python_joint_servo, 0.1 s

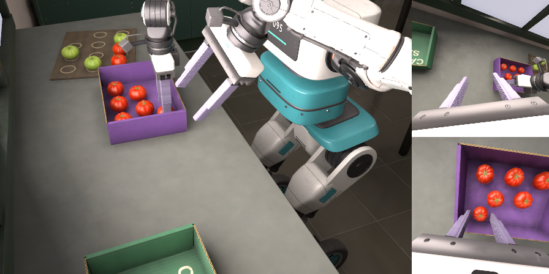R joints 115 11 -107 82 -64 82 73, 473 -17 54, 0 1 -100, -13 -99 -1, 60. L joints 142 61 -111 109 -66 73 59, 481 222 224, 46 -32 -83, 10 -91 41, 75. Torso joints 215. Base. Camera 714 852 673, -30 -71 -63, -92 39 0
right.servo_j([2.002, 0.195, -1.871, 1.430, -1.115, 1.434, 1.274])
right.gripper.move(0.060)
left.servo_j([2.481, 1.068, -1.943, 1.903, -1.157, 1.268, 1.038])
left.gripper.move(0.075)
torso.move(0.215)
base.move(0.000, 0.000, 0.000)

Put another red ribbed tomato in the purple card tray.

right.servo_j([2.058, 0.225, -1.831, 1.405, -1.076, 1.515, 1.231])
left.servo_j([2.482, 1.066, -1.942, 1.902, -1.157, 1.268, 1.039])
